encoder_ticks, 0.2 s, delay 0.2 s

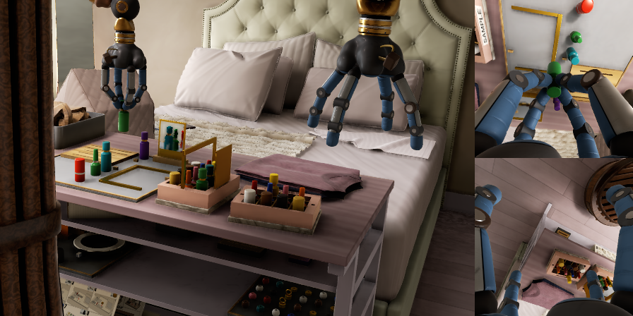R joints 103 71 -107 127 65 -89 -62, 414 -501 327, 0 0 -100, 0 100 0, 195, tips 0 -110 179, 109 0 179, 0 109 179, -109 0 179. L joints 67 79 -121 113 66 -67 33, 541 350 230, 0 0 -100, -93 36 0, 17, tips 0 17 178, 17 0 178, 0 -19 179, -19 0 178. Torso joints 616. Base. Camera -594 -1002 553, 76 60 -26, 63 -77 6
3215,2853,835,3493,2786,1035,1337,195,0,-110,179,109,0,179,0,109,179,-109,0,179,2808,2950,677,3330,2803,1284,2422,17,0,17,178,17,0,178,0,-19,179,-19,0,178,616,0,0,2048

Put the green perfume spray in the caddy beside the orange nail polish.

3216,2853,835,3493,2785,1036,1336,195,0,-110,179,109,0,179,0,109,179,-109,0,179,2659,2918,737,3324,2807,1221,2550,2,0,3,170,-5,1,166,0,3,166,2,0,166,616,0,0,2048
